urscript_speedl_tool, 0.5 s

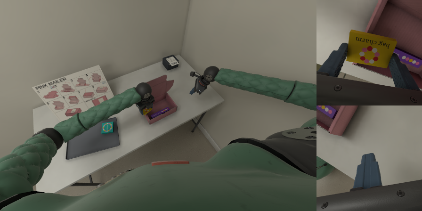R 235 721 556, -33 94 10, 27 0 96, 0. L -81 758 437, 0 100 0, 75 0 66, 69. Base. Camera 881, 0 85 53, 100 0 0

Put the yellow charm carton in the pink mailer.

speedl(in_tool([0.000, 0.000, 0.000, 0.00, 0.00, 0.00]), a=5) # right
rq_move(255) # right
speedl(in_tool([0.000, 0.239, 0.014, 0.00, 0.00, 0.32]), a=5) # left
rq_move(100) # left
set_base([0.000, 0.000, 0.000])
